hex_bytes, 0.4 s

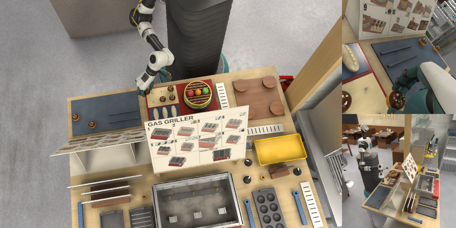R -161 1472 718, -1 100 0, -76 0 -65, 28, tips 15 24 124, 24 67 125, 6 67 125, -10 42 56, -22 41 51. Base. Camera 1538, -2 93 37, 100 2 0

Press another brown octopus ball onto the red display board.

98851282E80680F6D5DC0800800800800800800800800800800800800800800800800800800
